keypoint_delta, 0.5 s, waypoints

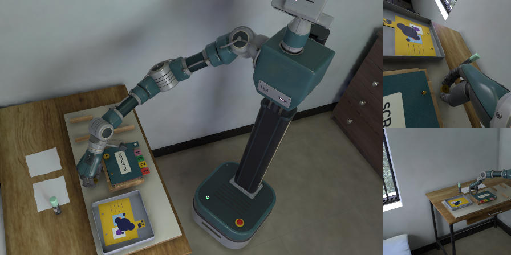R -251 1227 716, 0 100 0, -39 0 -92, 19, tips 15 28 125, 24 62 126, 6 63 125, -10 40 66, -21 40 59. Base. Camera 2010, 8 77 64, 99 -10 0

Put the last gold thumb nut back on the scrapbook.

R500481500495499486507499515t501512497i499495498m500496498r500500495l501500495 B500500500
